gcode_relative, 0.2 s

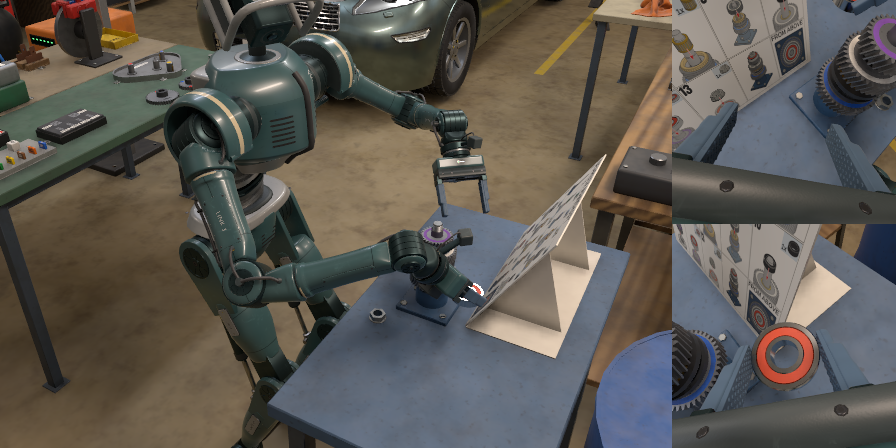R 588 -113 940, 37 62 -70, 86 -51 1, 61. L 485 132 965, 45 -54 -71, -77 -64 0, 86. Base. Camera 894 -1123 1756, -43 72 -54, 86 51 -1

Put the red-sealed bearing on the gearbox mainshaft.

T1 G91 G1 X-14.1 Y11.2 Z37.8 A0.0 B0.0 C0.0 S50.1
